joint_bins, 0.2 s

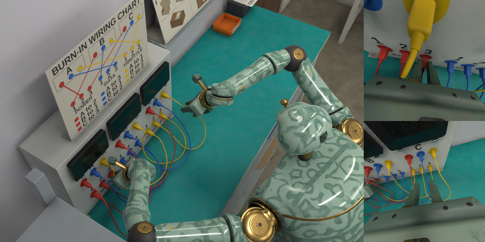R joints 136 11 -102 97 -127 81 -125, 605 39 256, 65 15 -74, 23 -97 0, 25. L joints 127 60 -125 107 -146 63 -118, 647 368 85, 64 16 -75, 24 -97 0, 14. Torso joints 176. Base. Camera -68 706 1369, 45 -43 -78, -69 -72 0

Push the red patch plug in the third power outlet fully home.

128 128 128 128 128 128 128 57 128 128 128 127 128 128 128 0 128 128 128 128
